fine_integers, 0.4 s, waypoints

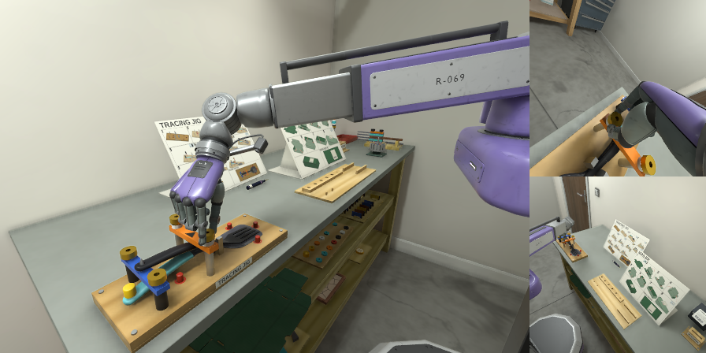R 562 351 111, 0 0 -100, -13 99 0, 4, tips 15 31 122, 15 66 123, 6 34 82, -8 30 74, -17 31 65. Base. Camera 283 664 358, 43 -84 -32, -89 -46 -1
56242,35055,11130,-2104,31323,29,390,1508,3090,12163,1518,6592,12270,618,3367,8166,-835,3022,7370,-1677,3096,6473,0,0,0

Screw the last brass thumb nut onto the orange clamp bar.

56249,34960,11139,1766,31371,-7,0,2108,6690,10263,2321,2476,10468,691,3167,7523,-815,2853,6743,-1552,3079,5811,17,8,-3
